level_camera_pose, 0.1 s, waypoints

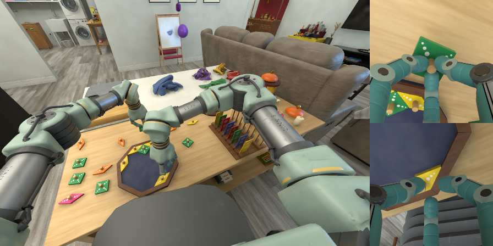R -83 503 269, -1 100 -4, 86 -1 -50, 20, tips 0 -18 146, 16 9 147, -16 9 147. L -238 506 524, 0 99 15, 25 -15 96, 7, tips 0 12 146, 11 -6 146, -9 -5 146. Base. Head -12 43. Camera 584, 0 68 73, 100 0 0
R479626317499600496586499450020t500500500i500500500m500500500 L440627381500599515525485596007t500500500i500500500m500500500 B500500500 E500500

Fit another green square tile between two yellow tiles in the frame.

R487624332499600496586499450020 L439624367500599515526485595000t500494497i492504496m507504496 B501500500
